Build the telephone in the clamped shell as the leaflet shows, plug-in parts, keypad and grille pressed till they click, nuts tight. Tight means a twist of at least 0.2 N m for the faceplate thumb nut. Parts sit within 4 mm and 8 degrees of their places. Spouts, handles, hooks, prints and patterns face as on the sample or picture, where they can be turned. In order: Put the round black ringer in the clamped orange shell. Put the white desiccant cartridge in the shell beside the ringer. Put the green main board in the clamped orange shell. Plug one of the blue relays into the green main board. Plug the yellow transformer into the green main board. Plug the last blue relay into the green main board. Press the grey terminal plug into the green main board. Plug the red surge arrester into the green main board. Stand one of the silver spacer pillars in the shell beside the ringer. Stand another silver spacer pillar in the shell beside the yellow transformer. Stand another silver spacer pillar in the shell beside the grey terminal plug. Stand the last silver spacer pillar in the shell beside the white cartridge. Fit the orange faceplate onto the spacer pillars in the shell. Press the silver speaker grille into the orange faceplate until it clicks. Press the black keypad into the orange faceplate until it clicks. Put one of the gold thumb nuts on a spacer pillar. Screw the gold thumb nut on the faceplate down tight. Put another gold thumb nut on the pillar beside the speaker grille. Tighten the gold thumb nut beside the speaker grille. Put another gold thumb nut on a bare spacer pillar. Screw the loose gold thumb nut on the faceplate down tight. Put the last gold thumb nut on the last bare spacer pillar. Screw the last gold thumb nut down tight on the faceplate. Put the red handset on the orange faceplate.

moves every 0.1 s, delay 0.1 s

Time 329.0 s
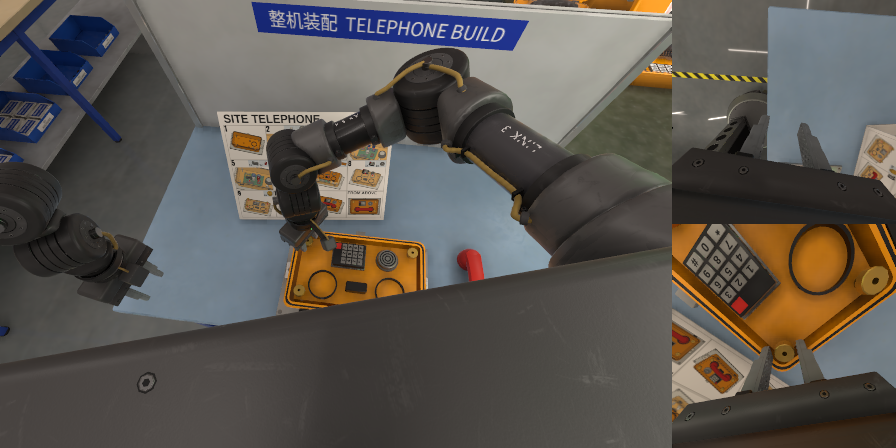C563 R480672319500600500460500408034e531575336 L401653287500600500528500596041e350554274

R500500500500434499500e490481501
R500499500500433500500
R500499500500433500500
R500499500500433500500e495490500
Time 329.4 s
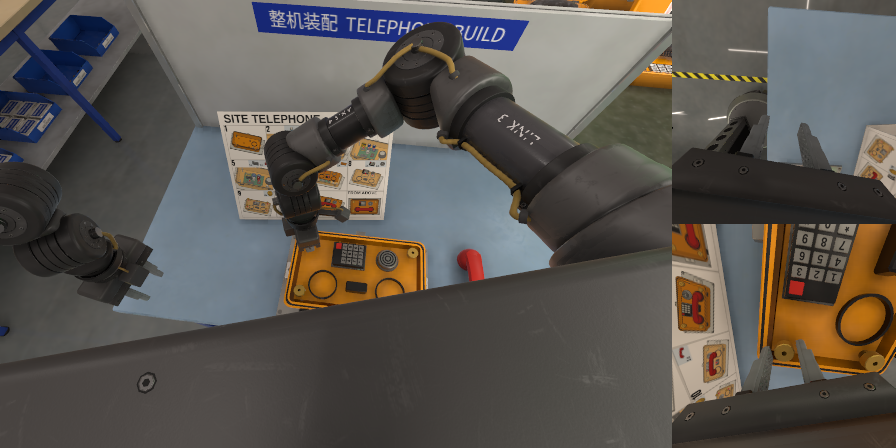C563 R480672319500600500546500411034e528568336 L402653287500600500528500596041e350554274

R500500500500433500500
R500500500500434500500e499498500
R500500500500433500500e500500500
R500500500500433500500e500501500
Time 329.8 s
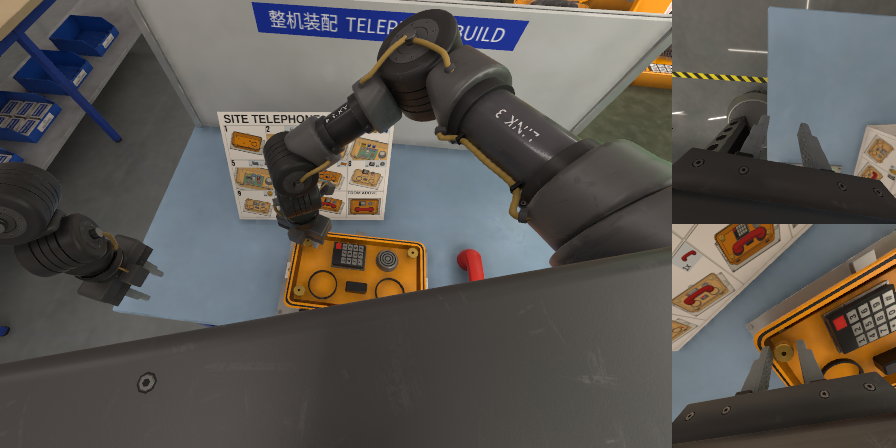C563 R480672319500600500598500479034e527566336 L402653287500600500528500596041e350554274

R500500500500433500500e500500500
R501500500500433500500e500500500
R500500500500434500500e500501500
R500500500500433500500e500501500
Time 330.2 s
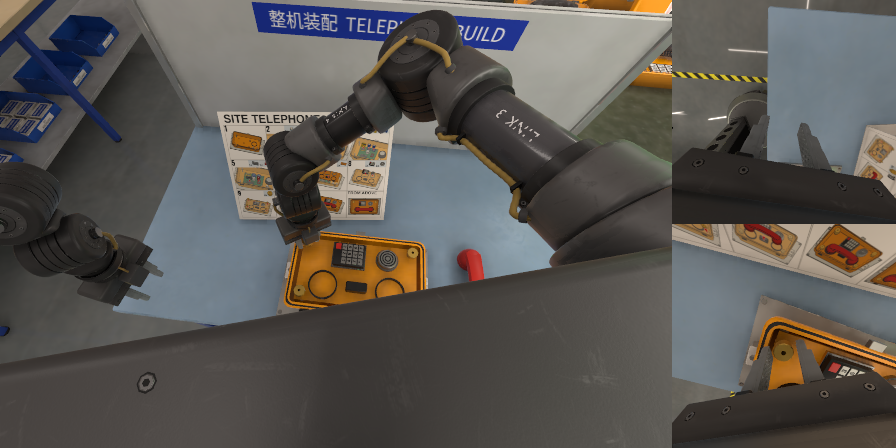C563 R480672319500600500578500562034e527566336 L402653287500600500528500596041e350554274

R500500500500433500500e500500500
R500499500500433500500e500500500
R501499500500433500500e499498500
R500500499500434500500e500499500
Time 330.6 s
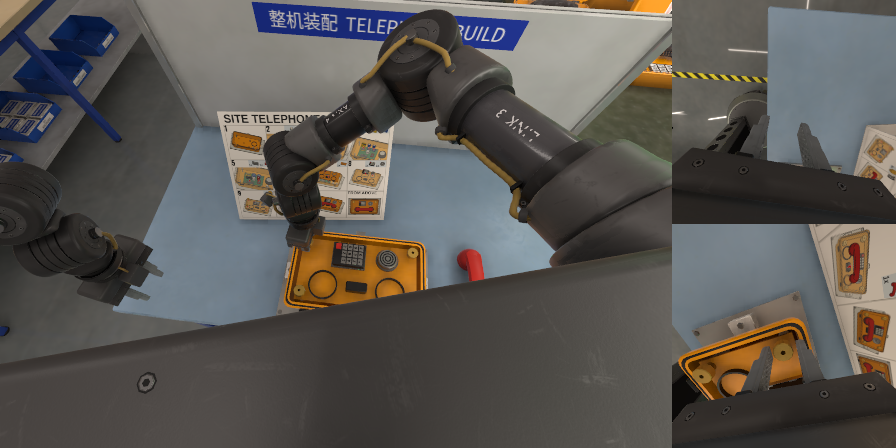C563 R480672319500600500512500599034e527566336 L402653287500600500528500596041e350554274

R500500500500433500500e501502500
R500500500500434500500e500500500
R501500500500434500500e500501500
R501500500500436500500
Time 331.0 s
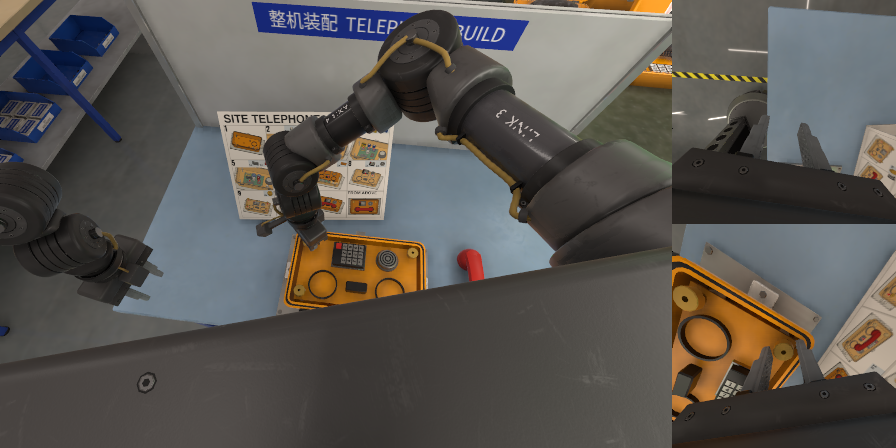C563 R480672319500600500430500572034e527566336 L402653287500600500528500596041e350554274

R500500500500446500500
R500499500500459500500
R500499500500477500500
R500500500500490500500
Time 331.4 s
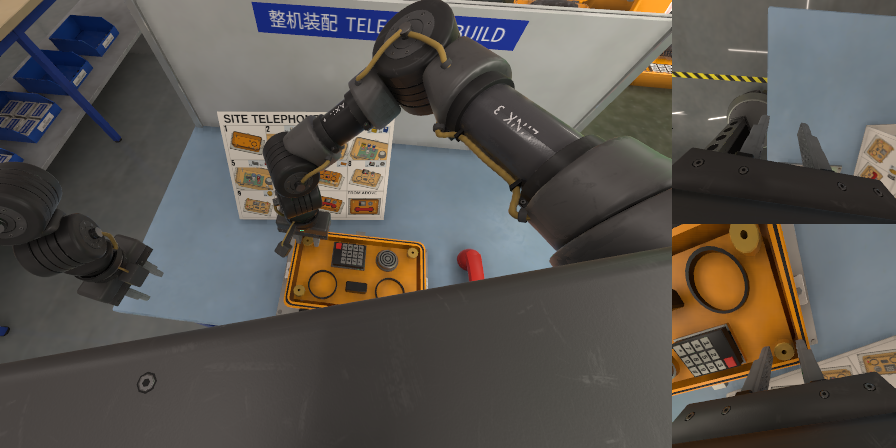C563 R480672319500600500401500511034e524563336 L402653287500600500528500596041e350554274

R500500500
hold
hold
R500500500500510500487
R500500500500522500500
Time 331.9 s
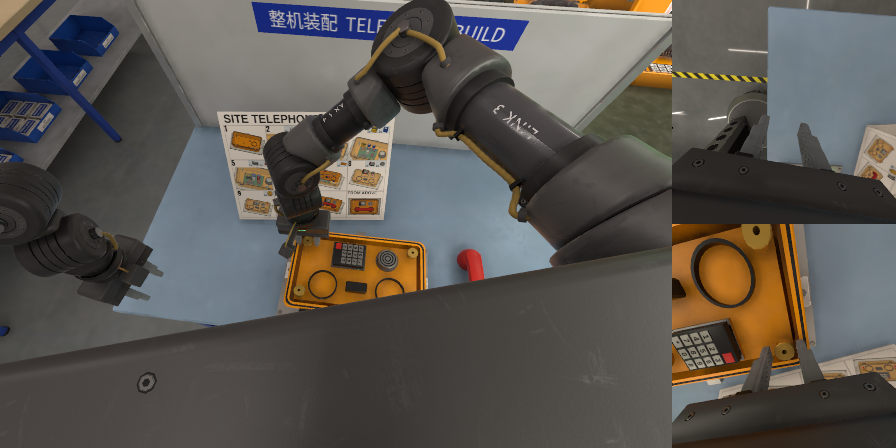C563 R480672319500600500400500509034e524563335 L402653287500600500528500596041e350554274

R500500500500541500500
R501500500500555500500
R501500500500564500500
R500500500500566500500
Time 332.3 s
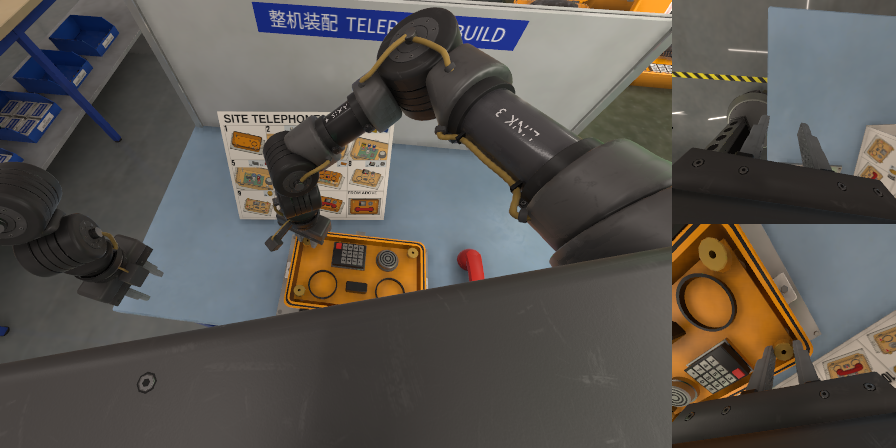C563 R480672319500600500422500562026e528568336 L402653287500600500528500596041e350554274

R500500500500566500500
R500500500500567500500
R500500500500567501500
R500500500500566501500e506511499
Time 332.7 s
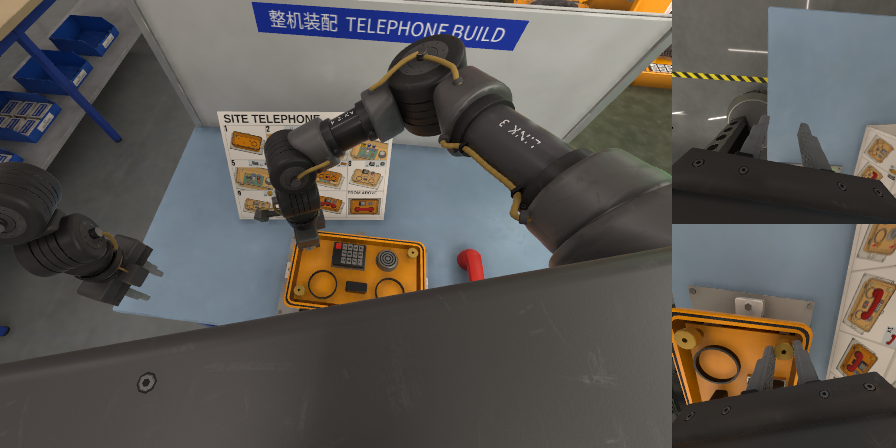C563 R480672319501600500499500600026e532576336 L402653287500600500528500596041e350554274

R500500500500566500500e503506499
R500500500500567500500e500500500
R500500501500567500500e501502500
R500500501501567500500e499499500
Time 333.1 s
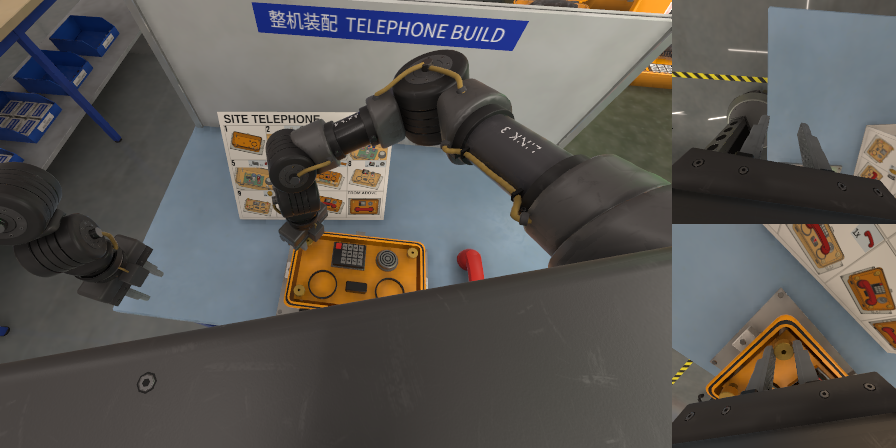C563 R480672319500600500576500565026e532577335 L402653288500600500528500596041e350554274

R500500501501566500500e500500500
R500500501501567500500e498497500
R501500501500566500500e501501500
R501500501500567500500e500499500
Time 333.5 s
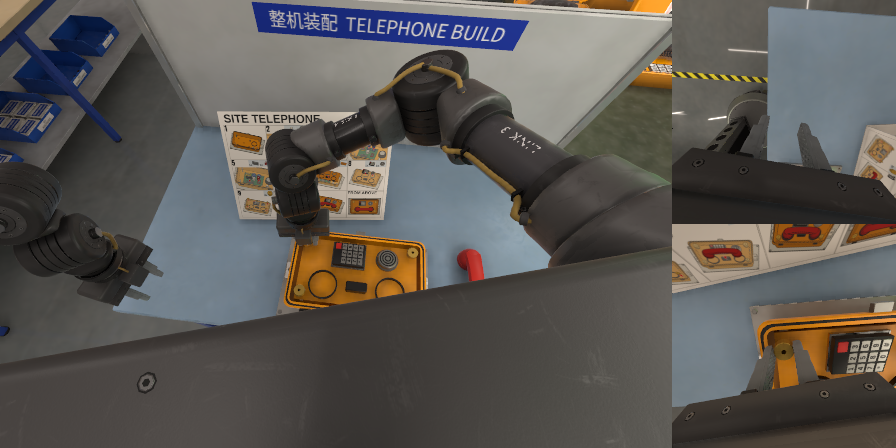C563 R480672319500600500598500482026e532577335 L402653288500600500528500596041e350554274

R501500501500567500500e500500500
R501500501501566500500e499499500
R501500501501566500500e500500500
R501500501500566500500e500500500
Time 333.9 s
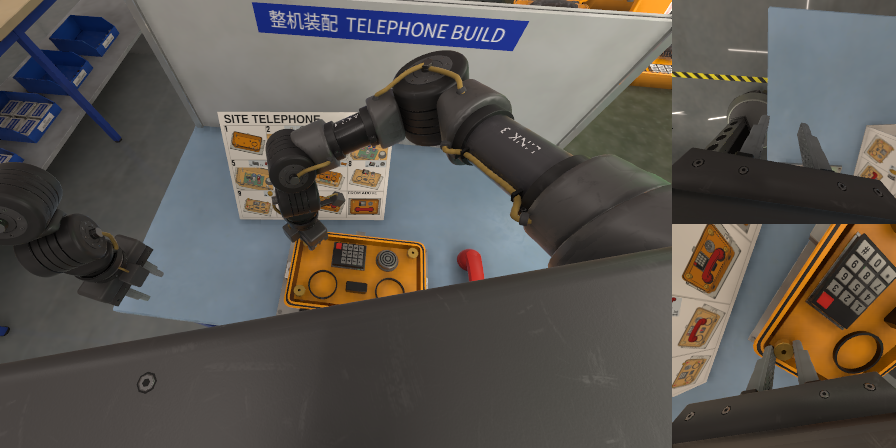C563 R480672319500600500557500418026e532577335 L402653288500600500528500596041e350554274

R501500501500567500500e499496501
R501500500500567500500e500500500
R501500500500567500500e502505499
R501500500500564500500e502503500
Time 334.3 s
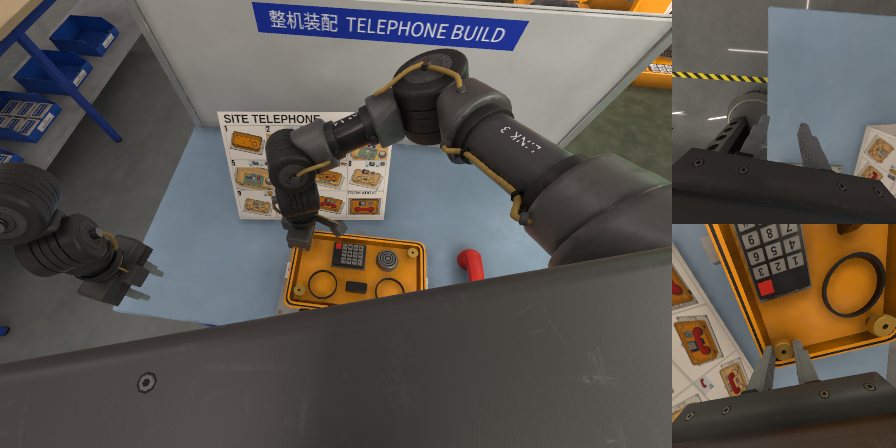C563 R480672320500600500462500407026e533578335 L402653287500600500528500596041e350554274

R501500500500552500500
R501500500500536500500
R501500500500519500500
hold
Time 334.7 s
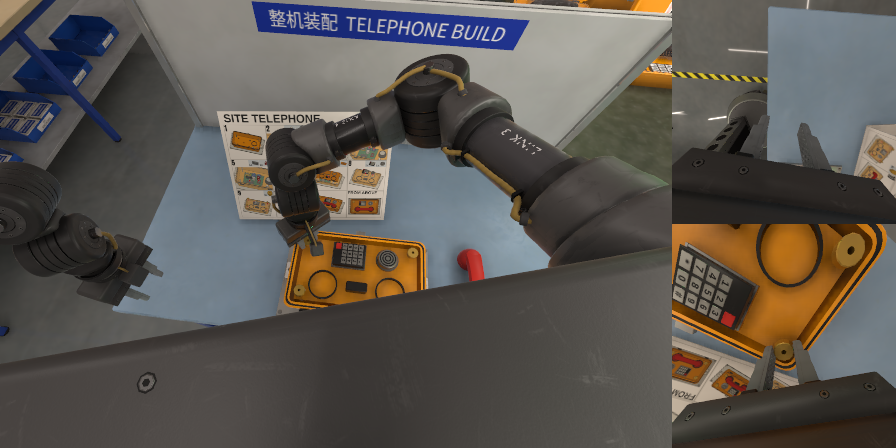C563 R480672320500600500415500447026e533579335 L402653287500600500528500596041e350554274

hold
hold
R501500500500488500510e498494501
R501500500500473500508
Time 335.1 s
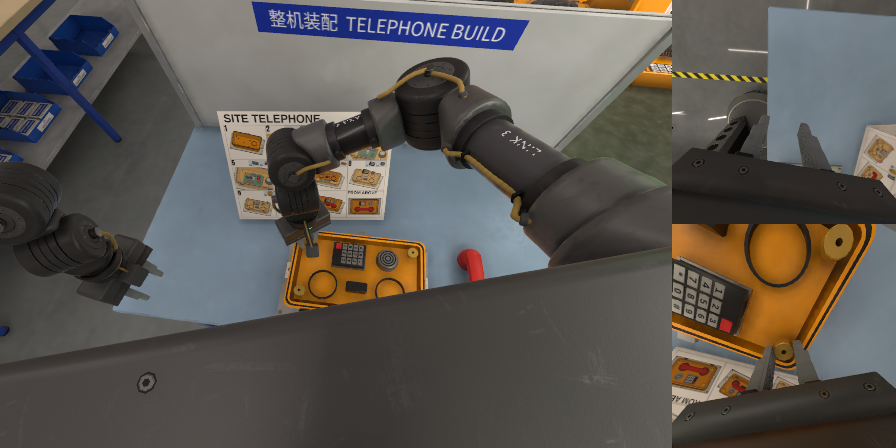C563 R480672320500600500414500450026e533579335 L402653287500600500528500596041e350554274

R501500500500455500500
R500500500500442500500
R500499499500436500500e491481502
R500500499500433500500
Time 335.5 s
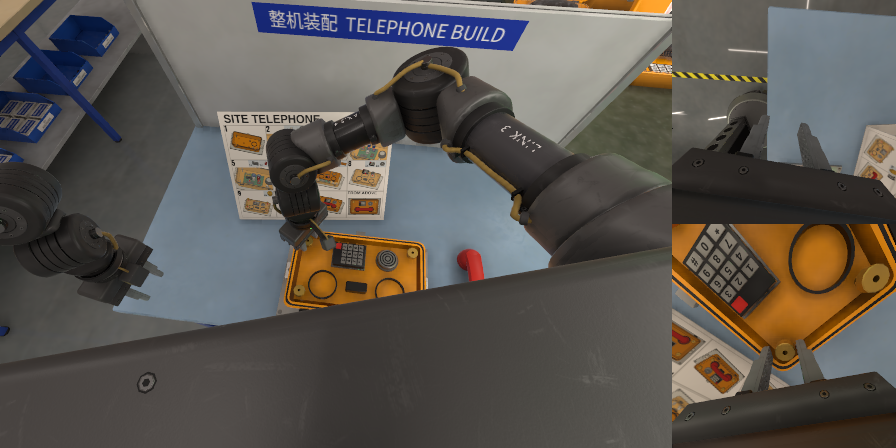C563 R480672319500600500459500409034e531574336 L401653287500600500528500596041e350554274

R500499500500433500500
R500500500500433500500e489481500
R500499500500434500500e491485500
R500500500500434500500e495490500
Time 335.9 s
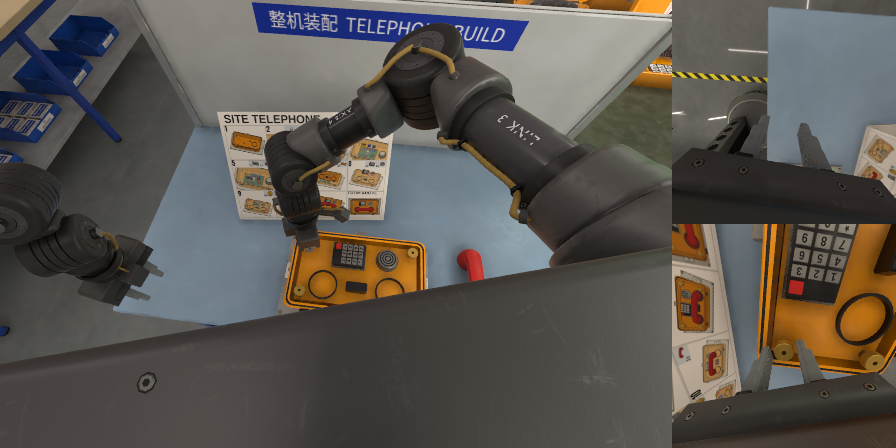C563 R480672319500600500545500411034e527567336 L402653287500600500528500596041e350554274

R500500500500434500500e499498500
R501500500500434500500e500500500
R500500500500434500500e501502500
R500500500500434500500e501502500
